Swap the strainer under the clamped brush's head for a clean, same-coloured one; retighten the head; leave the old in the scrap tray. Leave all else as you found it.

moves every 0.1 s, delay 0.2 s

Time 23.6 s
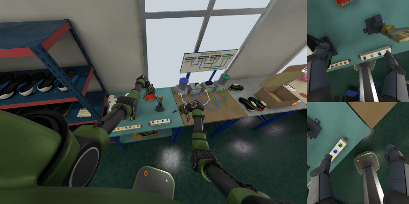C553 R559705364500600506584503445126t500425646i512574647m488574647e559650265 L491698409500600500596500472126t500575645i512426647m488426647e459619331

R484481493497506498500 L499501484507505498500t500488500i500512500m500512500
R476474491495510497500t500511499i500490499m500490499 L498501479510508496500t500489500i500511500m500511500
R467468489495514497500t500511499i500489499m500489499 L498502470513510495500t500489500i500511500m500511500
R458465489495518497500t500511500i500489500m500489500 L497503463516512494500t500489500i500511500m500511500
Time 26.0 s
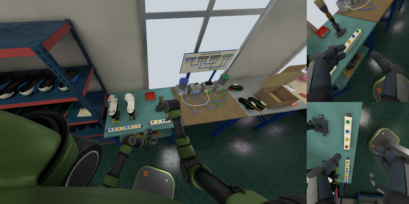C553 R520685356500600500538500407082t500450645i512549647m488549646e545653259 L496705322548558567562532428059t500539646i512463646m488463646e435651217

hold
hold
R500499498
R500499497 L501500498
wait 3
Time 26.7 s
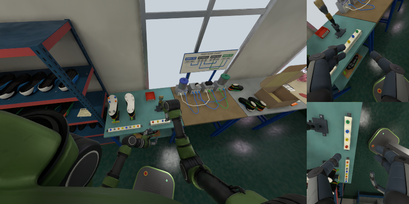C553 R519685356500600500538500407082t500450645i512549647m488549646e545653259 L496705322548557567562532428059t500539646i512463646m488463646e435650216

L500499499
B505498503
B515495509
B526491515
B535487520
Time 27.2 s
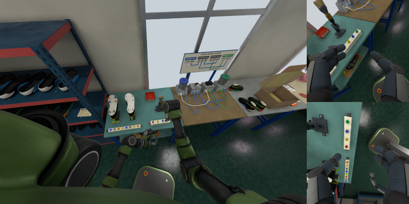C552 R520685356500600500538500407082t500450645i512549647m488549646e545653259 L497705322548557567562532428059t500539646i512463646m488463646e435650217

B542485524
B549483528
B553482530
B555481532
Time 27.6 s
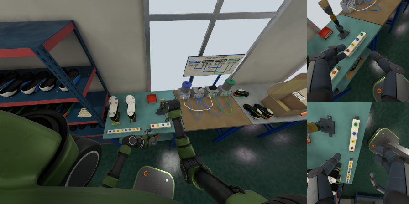C552 R520685356500600500538500407082t500450645i512549647m488549646e546653260 L497705322548557567562532428059t500539646i512463646m488463646e436651217

B555481532
B553482531
B549483529
B543485526
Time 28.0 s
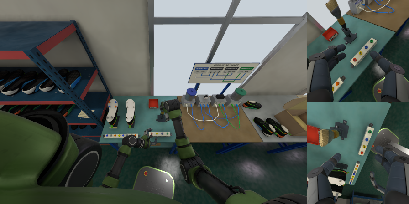C553 R519685356500600500538500407082t500450645i512549647m488549646e545653259 L496705322548557566562532428059t500539646i512463646m488463646e435650216

R499498497 B536487521
B527490516
B518494510
B508498505
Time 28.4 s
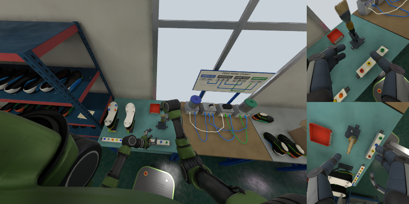C553 R519685355500600500538500407082t500450645i512549647m488549646e544653257 L496705321548558566562532428059t500539646i512463646m488463646e434650214

hold
hold
hold
hold
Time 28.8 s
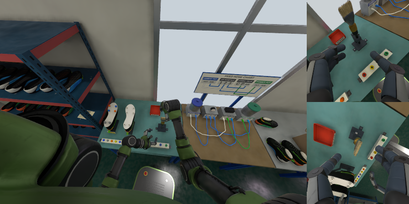C553 R519685355500600500538500407082t500450645i512549647m488549646e544653257 L496705321548557566562532428059t500539646i512463646m488463646e434650214

hold
hold
hold
hold
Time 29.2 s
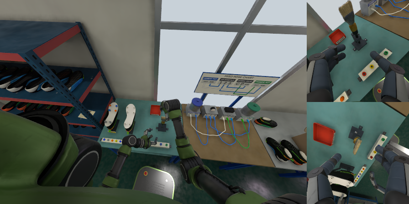C553 R520685356500600500538500407082t500450645i512549647m488549646e545653259 L497705322548557566562532428059t500539646i512463646m488463646e435650216

hold
R499505498t500508500i500493500m500492500
R499513500t500512500i500488500m500488500
R499526500t500512500i500488500m500488500
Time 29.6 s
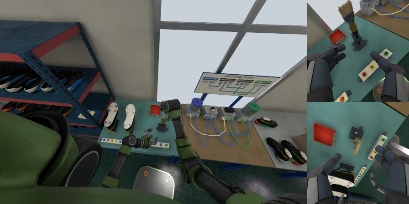C553 R519685356500600500538500407082t500450645i512549647m488549646e545653258 L496705322548557566562532428059t500539646i512463646m488463646e435650216

R499536500t500512500i500488500m500488500
R499544499t500503500i500498500m500498500
R500548498t500514497i500490498m500490498
R500545498t500504500i500495500m500495500
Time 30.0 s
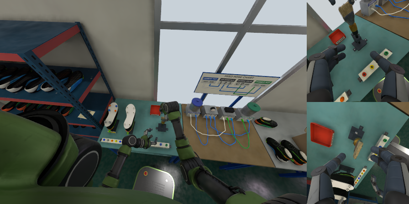C553 R519692356500600500538500407057t500463645i512537647m488537646e545654257 L497705322548557566562532428059t500539646i512463646m488463646e435650216

R500539498i500495500
R500529499t500507499i500494500m500494500
R500521499t500518495i500486497m500487497
R501512499t500498500i500501500m500500501
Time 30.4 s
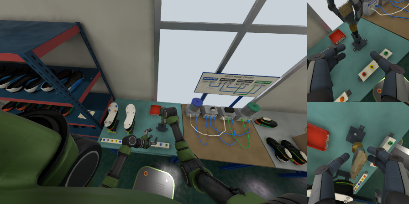C553 R519708356500600500538500407043t500470645i512530646m488530646e546654256 L497705322548557566562532428059t500539646i512463646m488463646e435650216

Rt500492502i500504501m500504501
Rt500488503i500507502
Rt500494502i500503501
Rt500499500i500501500
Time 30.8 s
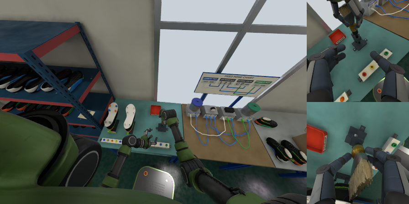C553 R519714356500600500538500407036t500473644i512527646m488526646e546655255 L497705322548557566562532428059t500539646i512463646m488463646e435650216

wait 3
R499499500
hold
R500499500
hold
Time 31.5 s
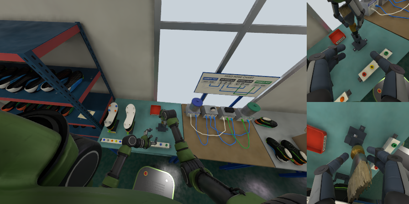C553 R519714356500600500538500407043t500469645i512529647m488529646e546655255 L497705322548557566562532428059t500539646i512463646m488463646e435650216

hold
R501499499500501500500t500505500i500495500m500495500
R501499499500503500500
Ri500495500
Rt500505500i500495500m500495500
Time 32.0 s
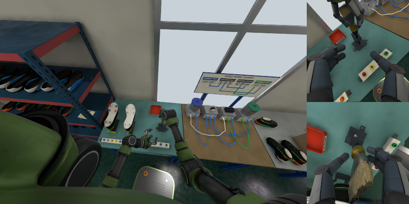C553 R519714356500600500537500407039t500471645i512528647m488527646e545654256 L497705322548557566562532428059t500539646i512463646m488463646e435650216

Rt500504500i500495500m500495500
Rt500504500i500495500m500495500
Rt500499500i500499500m500495500
Rt500511496i500491497m500492497
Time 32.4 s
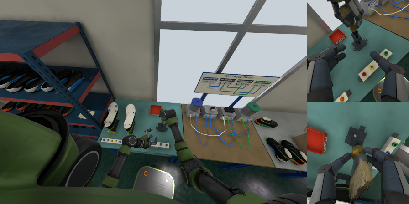C553 R519714356500600500535500406030t500476645i512523647m488523647e545654256 L497705322548557566562532428059t500539646i512463646m488463646e435650216

R501500499t500523490i500482493m500483493
Rt500526489i500480493m500482493
Rt500522491i500483494m500485495
R501499499501499500500t500523490i500482493m500484494
R501499499501493500500t500526489i500479492m500481493
R501499499500486500500t500528487i500477491m500479492
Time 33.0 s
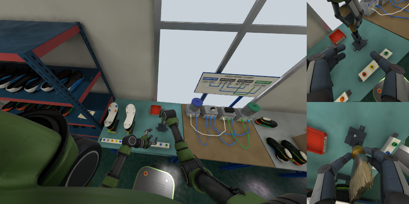C553 R519714356500600500535500406025t500478644i512521646m488520646e546654256 L497705322548557566562532428059t500539646i512463646m488463646e435650216

R501499499500475500500t500530486i500475490m500478491
R501499499500465500500
R501499499500452500500
R501499499501441500500
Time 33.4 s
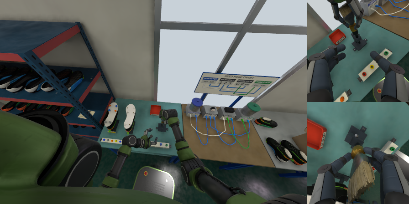C553 R519714356500600500552500415024t500479644i512521646m488519646e546654257 L497705322548557566562532428059t500539646i512463646m488463646e435650216

R501499499501434501500
R501499499501431501500
R501499499500430501500
R501499500500430501500
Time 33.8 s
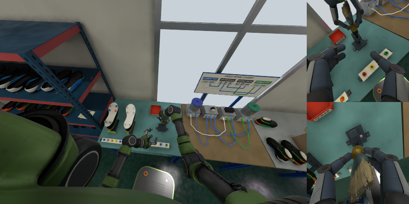C553 R519714356501600500594499466024t500479644i512521646m488519646e547652263 L497705322548557566562532428059t500539646i512463646m488463646e435650216

R501498500499431501500
R500498500499431501500
R500498500499431501500
R500498500499431501500
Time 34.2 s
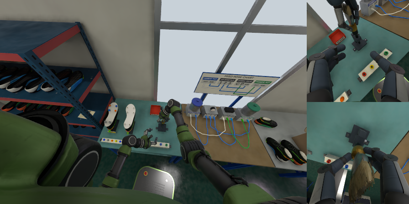C553 R519714356501600501593499536024t500479644i512521646m488519646e546644277 L497705322548557567562532428059t500539646i512463646m488463646e435650216

R500498500499431500500
R499498500499430500500
R499498499499430500500
R499498499499430500500
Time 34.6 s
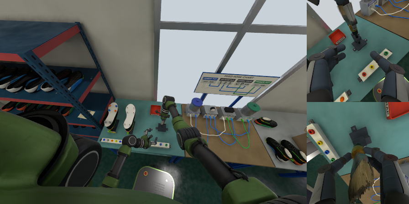C553 R520714356500600501529499596024t500478644i512521646m488519646e541632291 L496705322548557567562532428059t500539646i512463646m488463646e435650216

R499499499500431499500
R499499499500431499500
R499498499500431499500
R499498498500431499500
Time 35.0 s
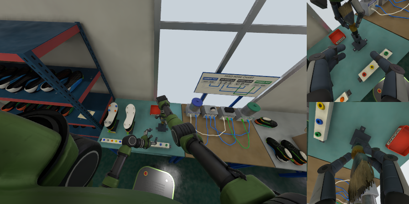C553 R520714356499600500450499587024t500478644i512521646m488519646e534627293 L496705322548557566562532428059t500539646i512463646m488463646e435650216

R499499498500430499500
R499499498500430499500
R499499498500430499500
R499499498501431499500
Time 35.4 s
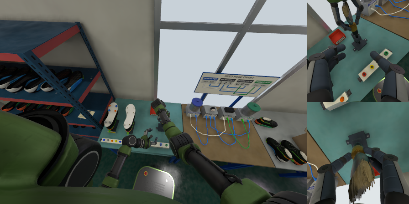C553 R520714356499600500403499523024t500479644i512521646m488519646e532637283 L496705321548557566562532428059t500539646i512463646m488463646e435650216

R499499497501431499500
R499499497501431499500
R500499497501430499500
R500499497501431500500
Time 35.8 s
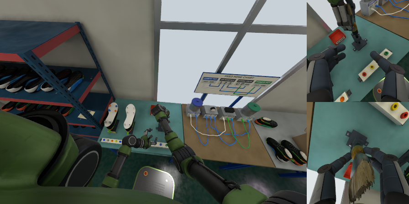C553 R519714356499600499416499445024t500478644i512521646m488519646e536647269 L496705321548557566562532428059t500539646i512463646m488463646e435650216

R500499497502432500500
R501499498502436500500
R501498498502453500500
R501498499
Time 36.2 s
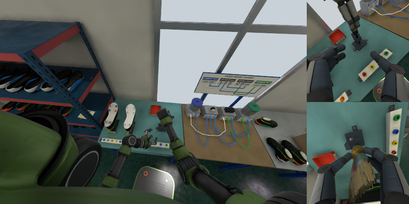C553 R519713356500600499482499402024t500478644i512521646m488518646e542653258 L497705321548557566562532428059t500539646i512463646m488463646e435650215

R501499499501490501500
hold
hold
hold
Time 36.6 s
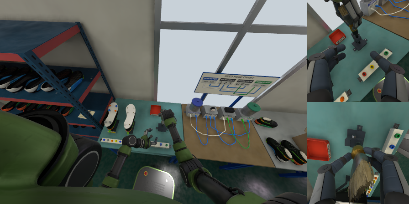C553 R519713356500600500513500401024t500479644i512521646m488519646e544654256 L497705322548557566562532428059t500539646i512463646m488463646e435650216

R501498499501502500500t500517494i500485495m500488496
R501498499500505500500t500502500i500498500m500499500
R501498499500506500500t500499500i500501500m500501500
R501499499500506500500t500498500i500503500m500502500
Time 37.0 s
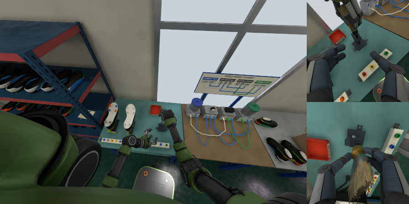C553 R519713356500600500513500401025t500478644i512521646m488519646e545654255 L497705322548557566562532428059t500539646i512463646m488463646e435650216

R501499499500511500500t500497499i500503499m500503499
R501499498500519500500t500495500i500506500m500507500
R501499498500536500500t500494500m500508500
R500500498500551500500t500496501
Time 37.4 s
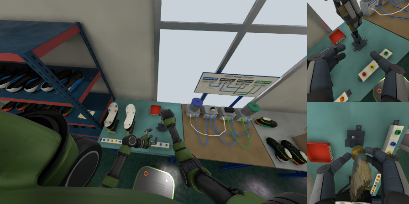C553 R519713356500600500505500400031t500475645i512524646m488522646e544654256 L497705322548557566562532428059t500539646i512463646m488463646e435650216

R500499499500562499500m500503500
R500499500501568499500
R500499500501570499500
R500499500501571499500
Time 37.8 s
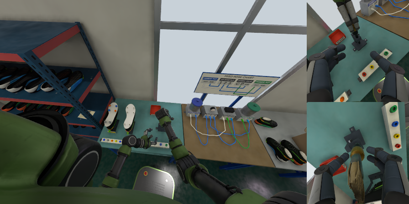C553 R519713356500600499446499416042t500470645i512529647m488529646e540652260 L496705322548557567562532428059t500539646i512463646m488463646e435650216

R500498500500570499500
R501498499500570499500
R501498499500570499500
R501498498500570499500
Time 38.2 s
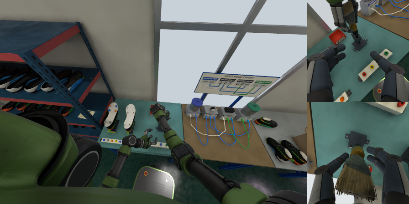C553 R519714356499600500403499474042t500470645i512529647m488529646e534645272 L497705322548557566562532428059t500539646i512463646m488463646e435650216

R502498498499570500500
R502498498499570500500
R502498498499570500500
R501498498499570500500
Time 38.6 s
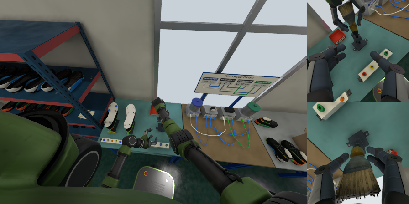C553 R519714356499600500422499562042t500470645i512529647m488529646e532634286 L497705322548557566562532428059t500539646i512463646m488463646e435650216

R501498498499571500500
R501499498500571500500
R501499498500570500500
R501499498500570501500
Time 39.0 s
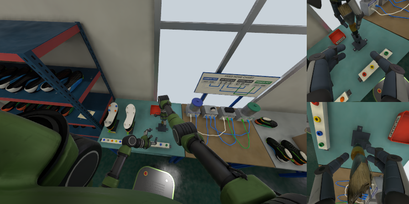C553 R519713356500600500494500600042t500470645i512529647m488529646e536627294 L497705321548557566562532428059t500539646i512463646m488463646e435650215

R501499498500570501500
R500499498500570501500
R500499498500571501500
R500499498500571501500
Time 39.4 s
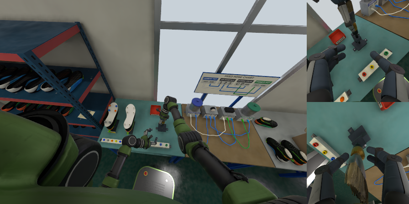C553 R519713356501600501570499571042t500470645i512529647m488529646e543636286 L496705321548557566562532428059t500539646i512463646m488463646e435650216

R500499498500570501500
R500499498500570501500
R499499498501570501500
R499499499501570501500
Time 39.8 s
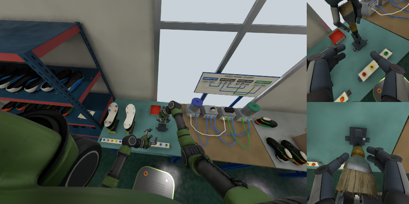C553 R519713356501600500600499496042t500470645i512529647m488529646e547647272 L496705322548557566562532428059t500539646i512463646m488463646e435650216

R499499499502568501500
R500499500502565500500
R499499500502549500500
R499498501502528501500
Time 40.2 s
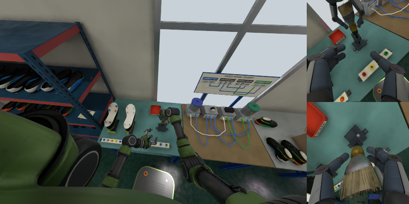C553 R519713356501600499565499424042t500470645i512529647m488529646e547653259 L496705322548557566562532428059t500539646i512463646m488463646e435650216

hold
R500500499
R500500498500501500500
hold
